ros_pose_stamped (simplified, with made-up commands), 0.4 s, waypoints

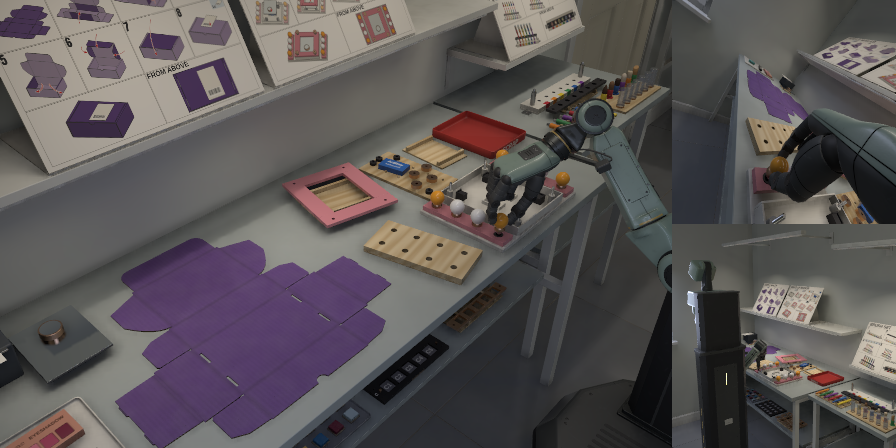R 198 -409 868, 24 -14 -96, 84 -47 28, 11, tips 22 35 149, 23 76 150, 8 54 76, -13 52 67. Base. Camera 1216 152 1623, -57 -59 -57, -71 71 -2
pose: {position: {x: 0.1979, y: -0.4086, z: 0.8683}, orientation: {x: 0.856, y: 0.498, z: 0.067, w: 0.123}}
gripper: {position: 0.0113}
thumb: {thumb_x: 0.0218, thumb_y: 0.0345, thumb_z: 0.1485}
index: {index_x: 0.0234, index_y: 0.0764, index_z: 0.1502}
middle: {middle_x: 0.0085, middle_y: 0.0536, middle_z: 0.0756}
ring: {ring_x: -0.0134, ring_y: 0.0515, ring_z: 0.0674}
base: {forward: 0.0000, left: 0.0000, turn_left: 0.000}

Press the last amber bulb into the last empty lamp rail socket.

pose: {position: {x: 0.1969, y: -0.4084, z: 0.8597}, orientation: {x: 0.856, y: 0.497, z: 0.066, w: 0.123}}
gripper: {position: 0.0000}
thumb: {thumb_x: 0.0256, thumb_y: 0.0618, thumb_z: 0.1394}
index: {index_x: 0.0258, index_y: 0.0493, index_z: 0.1399}
middle: {middle_x: 0.0084, middle_y: 0.0536, middle_z: 0.0755}
ring: {ring_x: -0.0134, ring_y: 0.0516, ring_z: 0.0675}
base: {forward: -0.0001, left: 0.0000, turn_left: 0.000}
